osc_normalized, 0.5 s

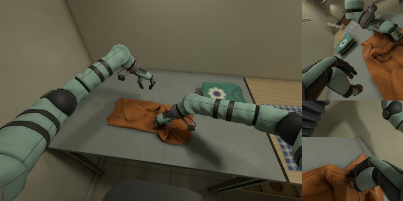R 422 17 20, -2 12 -99, -14 98 12, 0, tips 14 40 101, 19 48 105, 3 46 104. L 588 108 108, 0 0 -100, -17 99 0, 26, tips 12 -20 104, 18 -59 105, 3 -59 105. Base. Head 8 46. Camera 122 11 596, 62 10 -78, 14 -99 -1

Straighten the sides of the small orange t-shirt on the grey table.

[-0.003, -0.015, 0.046, -0.027, -0.002, -0.028, 1.00, 0.000, 0.000, 0.000, 0.000, 0.000, 0.000, 0.000, 0.000, 0.000, 0.000, 0.000, 0.000, 0.000, 0.000, 0.000, 0.36, 0.000, 0.000, 0.000, 0.000, 0.000, 0.000, 0.000, 0.000, 0.000, 0.000, 0.000, 0.000, 0.000, 0.000]
